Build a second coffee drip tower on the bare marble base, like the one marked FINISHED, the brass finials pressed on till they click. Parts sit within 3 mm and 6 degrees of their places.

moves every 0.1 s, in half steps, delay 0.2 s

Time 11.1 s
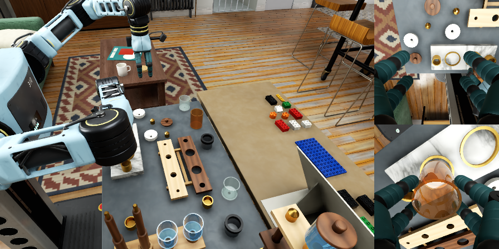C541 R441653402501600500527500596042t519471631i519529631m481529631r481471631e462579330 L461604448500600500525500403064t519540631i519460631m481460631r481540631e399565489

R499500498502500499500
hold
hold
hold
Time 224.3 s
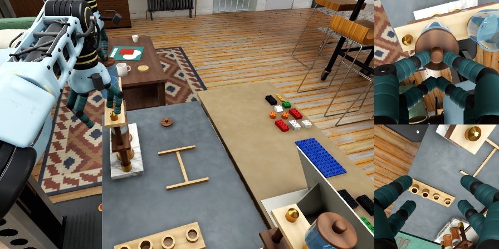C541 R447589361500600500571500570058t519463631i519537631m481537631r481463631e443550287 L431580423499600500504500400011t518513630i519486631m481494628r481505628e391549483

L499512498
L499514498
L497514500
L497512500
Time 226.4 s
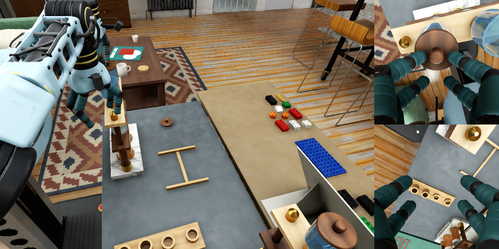C541 R447589361500600500571500570058t519463631i519537631m481537631r481463631e443550287 L431584423498600501504501400025t519521630i519479631m481481630r481519631e392551484

L497494500m500499500r500501500
L497492500
L499490498
L499492498
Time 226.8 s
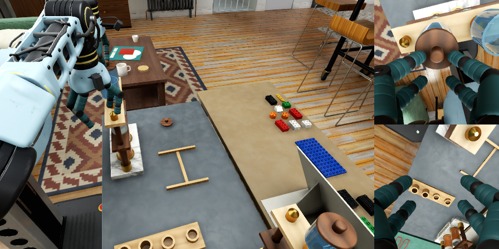C541 R447589361500600500571500570058t519463631i519537631m481537631r481463631e443550287 L431584423498600501504501400025t519521631i519479631m481480631r481521631e392550484

hold
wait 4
L496500501
hold
hold
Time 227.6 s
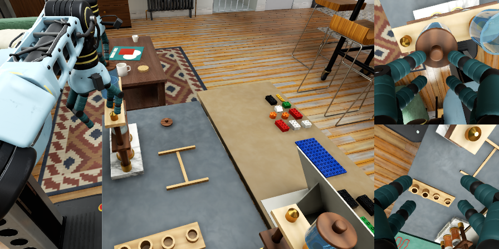C541 R447589361500600500571500570058t519463631i519537631m481537631r481463631e443550287 L431583423498600501504501400025t519521632i519479631m481479631r481521631e392550483

hold
R506504468 L506466505
R514514433 L518438514
R522538407 L546432533e507482482
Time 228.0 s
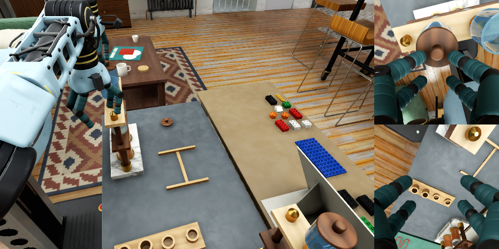C541 R447589360500600500571500570058t519463631i519537631m481537631r481463631e443550286 L431582423498600501504501400025t519521632i519479631m481479631r481521631e392550483

R521558403500500503500 L570454552t500504499i500496500m500496500r500504500e503484485
R516570422 L590490567502502499500e510498493
R511568449 L596522575t500503500r500503500e512504496
R505548476 L590552574e514512502
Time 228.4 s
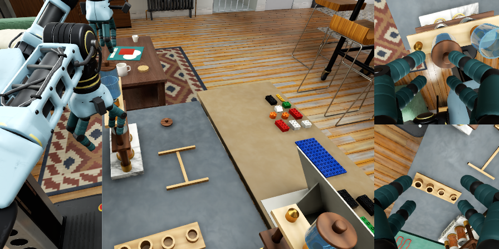C541 R452599344499600501571500570058t519463631i519537631m481537631r481463631e439561272 L444573432498600500503500400032t519524631i519476631m481476631r481524631e393548481

R500522490 L584572569e516522508
R498506497 L572588561500502497500e520532513
L566600553e521540517
L557610544e519542518
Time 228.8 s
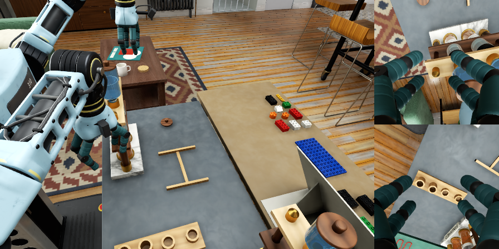C541 R452604342499600500571500570058t519463631i519537631m481537631r481463631e437565269 L458586444498600500503500400033t519525631i519476631m481475631r481524631e396551482

L549616541500502497500
L542622535
L536624530
L530626525500502497500
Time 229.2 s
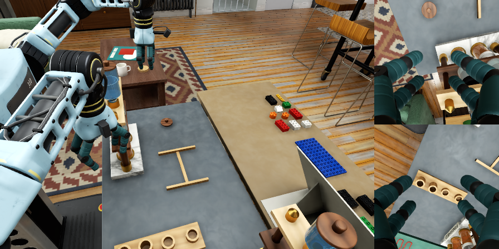C541 R452604342499600500571501570058t519463631i519537631m481537631r481463631e437565269 L466603450498600500502500400033t519525631i519475631m481475631r481524631e400559485

L524628522
L519630518
L517632515500502497500
L511634511
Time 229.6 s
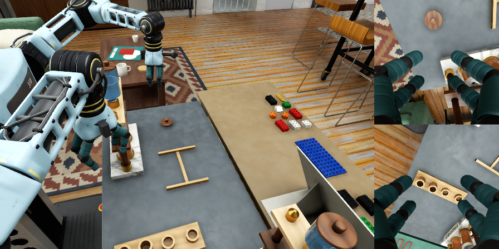C541 R452604342499600500571501570058t519463631i519537631m481537631r481463631e437565269 L472628454498600500501500400033t519525631i519475631m481475631r481524631e403567486

L509634508
L505634506500502497500
L504630505
L501616504e520544493
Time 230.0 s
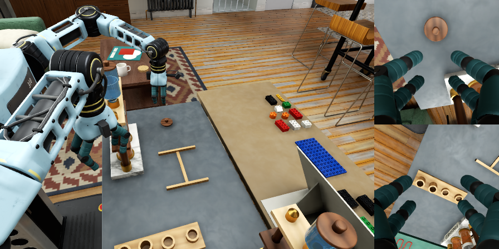C541 R452604342499600500571501570058t519463631i519537631m481537631r481463631e437565269 L474651456499600501500501400033t519525631i519475631m481475631r481524631e407576487

L498594501e518534491
L497558500
hold
L497508500
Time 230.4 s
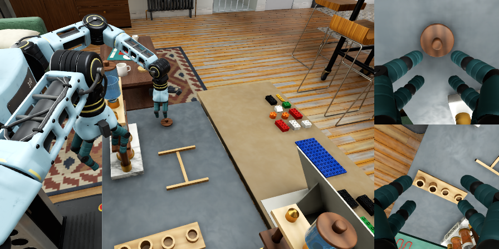C541 R452604342499600500571501570058t519463631i519537631m481537631r481463631e437565269 L474666456499600501499501400033t519525631i519475631m481475631r481524631e410583485

hold
L497500500499500498500
hold
hold
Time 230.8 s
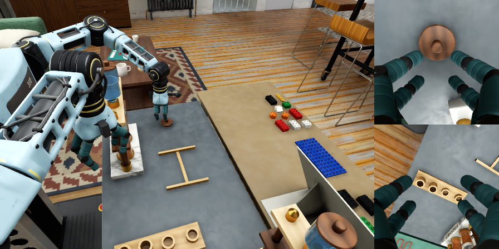C541 R452604342499600500571501570058t519463631i519537631m481537631r481463631e437565268 L474667456500600500499500400033t519525631i519475631m481475631r481524631e410583486

hold
hold
hold
R497498502
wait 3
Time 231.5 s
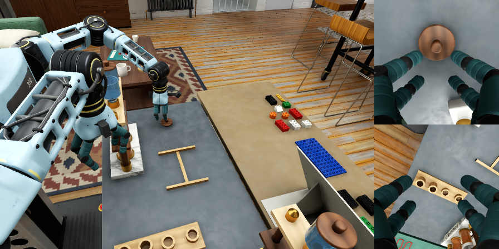C541 R452604342499600500571501570058t519463631i519537631m481537631r481463631e438565269 L474667456500600500499500400033t519525631i519475631m481475631r481524631e409583486

hold
L500510500
L502520499
L502528499
L500530500t500495500i500504500m500505500r500496500
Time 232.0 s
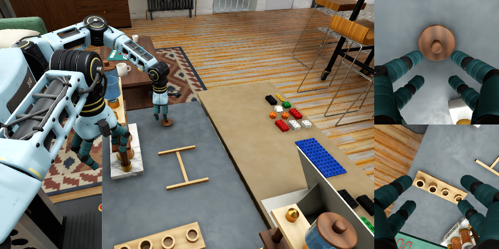C541 R452604342499600500571501570058t519463631i519537631m481537631r481463631e438565269 L474668456500600500499500400033t519525631i519475631m481475631r481524631e410584485

L497526500t500493498i500510497m500510497r500489497
L498520501t500496500i500504500m500504500r500496500
L498512501t500491497i500512496m500512496r500488496
Lt500501501i500498501m500498501r500502501
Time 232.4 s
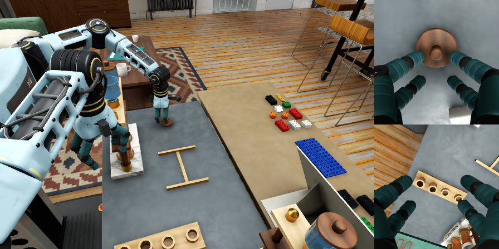C541 R452604342499600500571501570058t519463631i519537631m481537631r481463631e438565269 L475673456500600500499500400023t519520630i519481630m481481630r481519630e411586485

hold
Lt500503501m500500502r500500502
Lm500502501
hold
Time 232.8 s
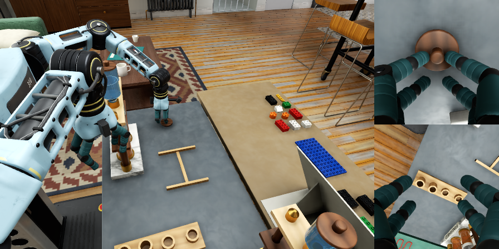C541 R452604342499600500571501570058t519463631i519537631m481537631r481463631e438565269 L475674456500600500499500400022t519519631i519481630m481482630r481518630e411586485

Lm500504500r500496500
Lt500489497i500516495m500515494r500485494
Lt500496500i500504500m500503500r500498500
Lt500497501i500503501m500499501
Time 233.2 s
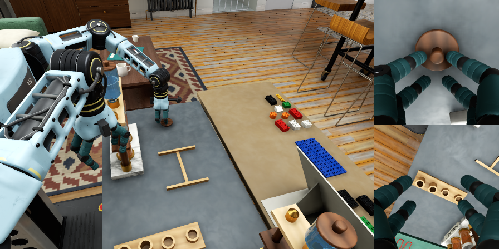C541 R452604342499600500571501570058t519463631i519537631m481537631r481463631e438565269 L475674456500600500499500400018t519517630i519482630m481488630r481511630e411586485

Lt500494498i500510497m500507498r500492497
Lt500483491i500526486m500524486r500475485
Lt500479488i500532480m500530480r500470480
Lt500483492i500527485m500522486r500478486
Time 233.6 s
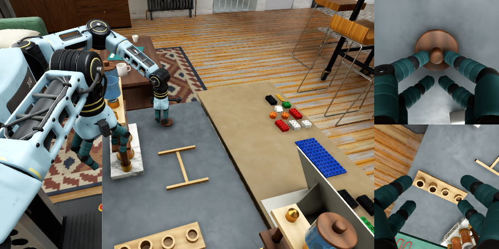C541 R452604342499600500571501570058t519463631i519537631m481537631r481463631e438565269 L475674456500600500499500400013t519514630i519485630m481493629r481506629e411586485

Li500526486m500522487r500479487
Lm500521487
Lt500484493m500521488r500479488
Li500525487r500480488
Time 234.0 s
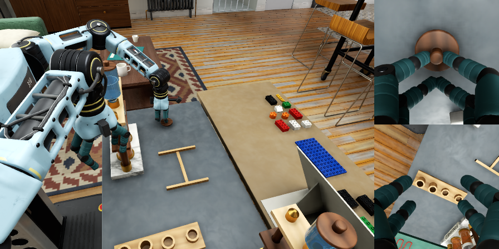C541 R452604342499600500571501570058t519463631i519537631m481537631r481463631e438565269 L475674456500600500499500400011t519513629i519486630m481494628r481505628e411586485

hold
L499492498t500485494i500524488m500520489r500481489
L497462500m500519489
L496428498t500486494i500523488
L496396498i500522489m500518490r500482490
L495378494m500517491r500483491
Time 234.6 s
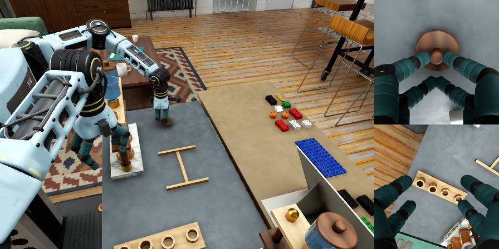C541 R452604342499600500571501570058t519463631i519537631m481537631r481463631e438565269 L475671456500600500499500400011t519513630i519486630m481494629r481505628e410584486

L494368492t500487495i500521490e482444503
L491368489m500516491r500484491
L489368486501500502500i500520490
L487368483
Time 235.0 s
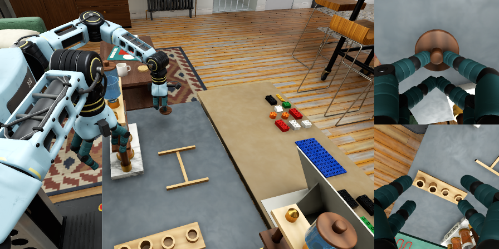C541 R452604342499600500571501570058t519463631i519537631m481537631r481463631e438565269 L474650455501600500499500400011t519514630i519486630m481494629r481505629e406575487

L483368478t500488495i500519491m500515492r500485492
L480370475
L477372470r500486492e492450483
L475374464t500489496e494448479
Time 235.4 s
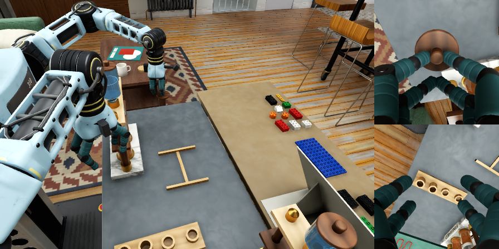C541 R452604342499600500571501570058t519463631i519537631m481537631r481463631e438565269 L472627452501600500499500400011t519514630i519486630m481494629r481505629e403567487

L470376458e496448475
L466378453
L461382446
L456388440i500518492m500514493r500486493
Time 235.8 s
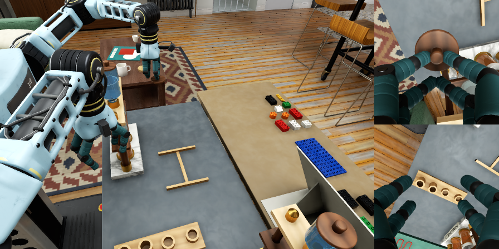C541 R452604342499600500571501570058t519463631i519537631m481537631r481463631e438565269 L468606446501600501499501400012t519514630i519486630m481494629r481505629e401559483

L452394431
L447402425
L441412417i500517492m500513493r500487493e497450460
L436424410e497450457
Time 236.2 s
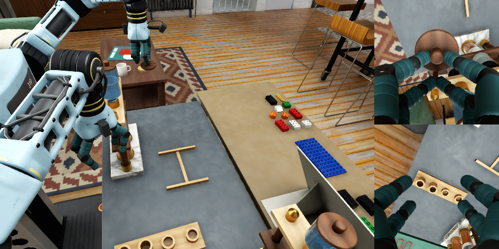C541 R452604342499600500571501570058t519463631i519537631m481537631r481463631e438565269 L460586435501600501499501400012t519514630i519486630m481494629r481505629e401551478

L431440404t500489496e496454455
L428458399i500517493e499460456
L425484396e500468460
L428508399e502474463
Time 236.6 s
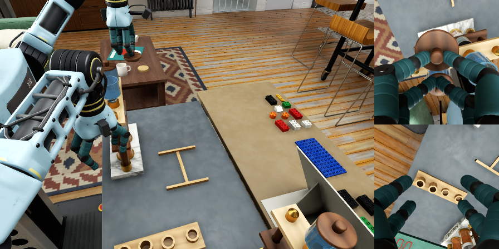C541 R452604342499600500571501570058t519463631i519537631m481537631r481463631e438565269 L448573418500600501499501400012t519514630i519486630m481494629r481505629e399543471

L442534421
L459548446t500490497i500517493m500512494r500488494
L476540473
L489522489498500501500t500491496i500516493r500489494
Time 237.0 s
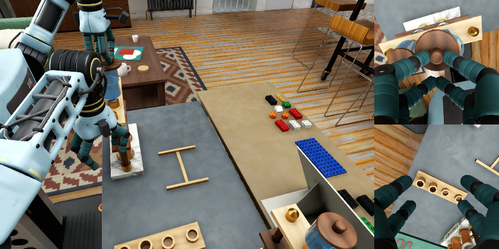C541 R452604342499600500571501570058t519463631i519537631m481537631r481463631e438565269 L439576404500600501499501400012t519514630i519486630m481494629r481505629e400539466

Li500515494m500511495r500490495
Lt500492496i500514494m500509495r500491495
Lt500492497
Lt500491497i500516493m500511494r500489494
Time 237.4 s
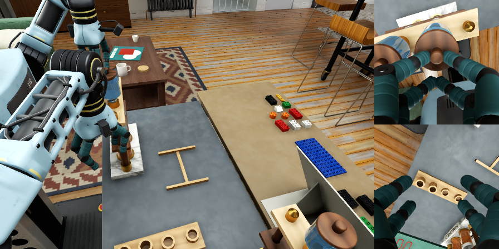C541 R452604342499600500571501570058t519463631i519537631m481537631r481463631e438565269 L437580401500600501499501400012t519514630i519486630m481494629r481505629e400540466

L497504502t500489496i500517492m500513493r500487493
L497508502i500518492m500514493r500486493
L497512500
L497514500r500487493
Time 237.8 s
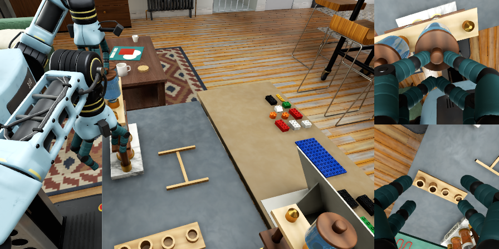C541 R452604342499600500571501570058t519463631i519537631m481537631r481463631e438565269 L437580401500600501499501400012t519514630i519486630m481494629r481505629e400540467

L497514500
L498514501
L497512502
L497510502
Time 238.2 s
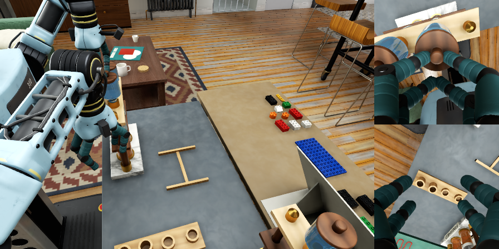C541 R452604342499600500571501570058t519463631i519537631m481537631r481463631e438565269 L437583401500600501499501400012t519514630i519486630m481494629r481505629e401541467

hold
L497502500i500517493m500513494r500488494
hold
hold
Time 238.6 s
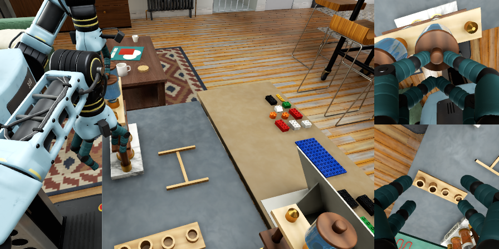C541 R452604342499600500571501570058t519463631i519537631m481537631r481463631e438565269 L437584401500600501499501400012t519514630i519486630m481494629r481505629e401541468

hold
Lt500495498i500510496m500507497r500493497
Lt500499500i500501500m500501500r500499500
Lt500502500i500498500m500498500r500502500
Lt500504500i500496500m500496500r500504500
Lt500506500i500494500m500490500r500511500
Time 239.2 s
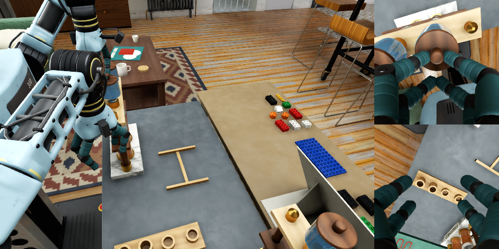C541 R452604342499600500571501570058t519463631i519537631m481537631r481463631e438565269 L437584401500600501499501400016t519516630i519484631m481492630r481507629e401541467

L498500501t500506500i500494500m500489501r500511501
Lt500502500i500497500m500491501r500510501
Lm500494501r500506501
Lt500500501r500504501
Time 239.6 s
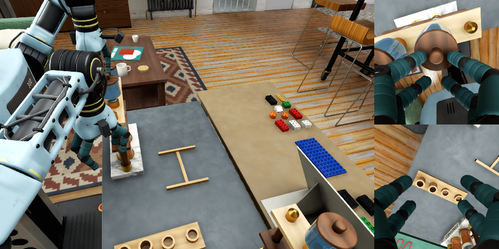C541 R452604342499600500571501570058t519463631i519537631m481537631r481463631e438565269 L437585401500600501499501400026t519521630i519479631m481482630r481518630e401541467

hold
L497496502
L497494502
L497492500
L497490500
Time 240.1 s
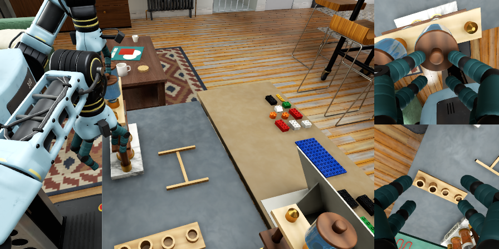C541 R452604342499600500571501570058t519463631i519537631m481537631r481463631e438565269 L437584401500600501499501400026t519521631i519479631m481480631r481520631e401541468

L497492500
hold
hold
hold
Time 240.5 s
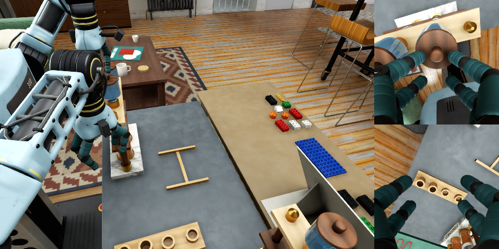C541 R452604342499600500571501570058t519463631i519537631m481537631r481463631e438565269 L437583401500600501499501400026t519521631i519479631m481480631r481520631e401541467

L497472515
L496450534
L495448569e467502533
L496464599t500506499i500494500m500493500r500507500
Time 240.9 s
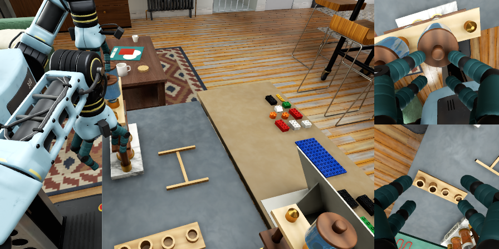C541 R452604342499600500571501570058t519463631i519537631m481537631r481463631e438565269 L437578405500600501499501400026t519521631i519479631m481480631r481520631e400541468

L494480620t500517499i500483500m500482500r500518500
L493490629t500516500
L494494630
L494496630i500495500m500495500r500505500e451544558
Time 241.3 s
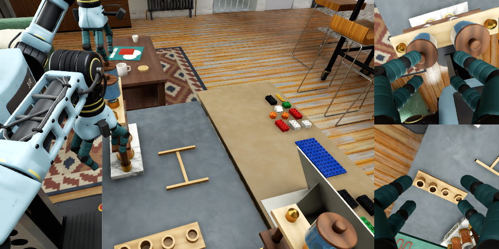C541 R452604342499600500571501570058t519463631i519537631m481537631r481463631e438565269 L436574425500600500499500400055t519536631i519465631m481465631r481535631e392545479

L494498630e444536548
L493500629e441532541
L493502629e443530534
L493504629e442522527
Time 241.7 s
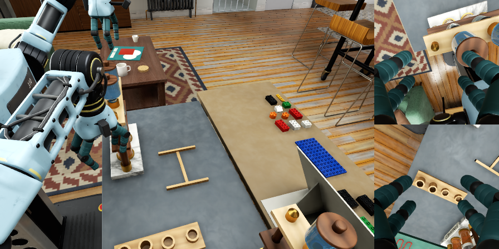C541 R452604342499600500571501570058t519463631i519537631m481537631r481463631e438565269 L436574445500600500499500400060t519538631i519462631m481462631r481538631e382552488

L493510629e442516520
L494516626e447514516
L495534618e456528519
L495552605
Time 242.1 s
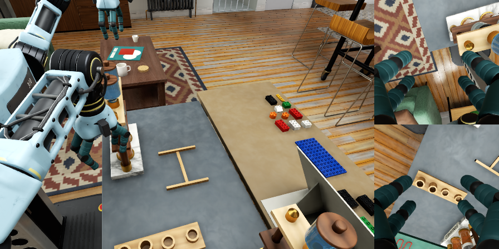C541 R452604342499600500571501570058t519463631i519537631m481537631r481463631e438565269 L435576470500600499499499400060t519538631i519462631m481462631r481538631e372556493

L495568572
L496570538
L497550512
L498526501500500500500
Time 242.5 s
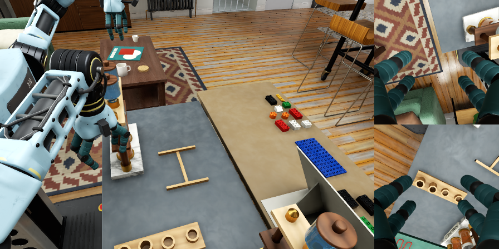C541 R452604342499600500571501570058t519463631i519537631m481537631r481463631e438565269 L434586481500600500499500400060t519538631i519462631m481462631r481538631e367564496

L499506498
hold
R499500498
hold
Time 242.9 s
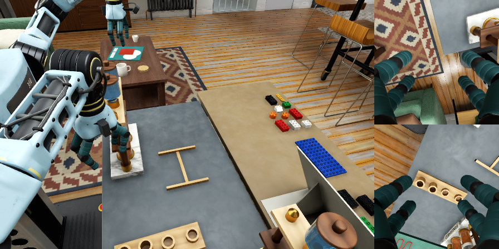C541 R452604342499600500571501570058t519463631i519537631m481537631r481463631e438565269 L434589482500600500499500400060t519538631i519462631m481462631r481538631e367566497

hold
hold
hold
hold
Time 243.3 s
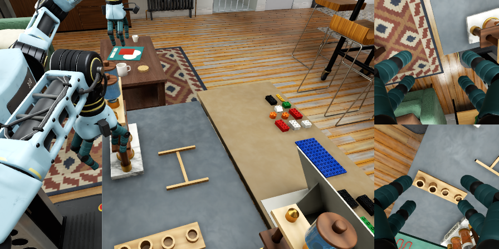C541 R452604342499600500571501570058t519463631i519537631m481537631r481463631e438565269 L434589482500600500499500400060t519538631i519462631m481462631r481538631e367566497

hold
hold
hold
hold
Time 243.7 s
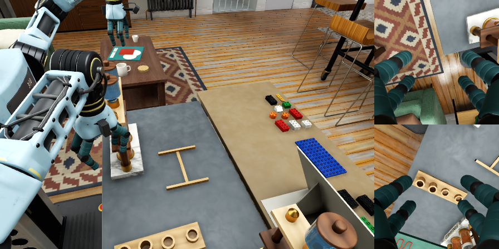C541 R452604342499600500571501570058t519463631i519537631m481537631r481463631e438565269 L434589482500600500499500400060t519538631i519462631m481462631r481538631e367566497

done
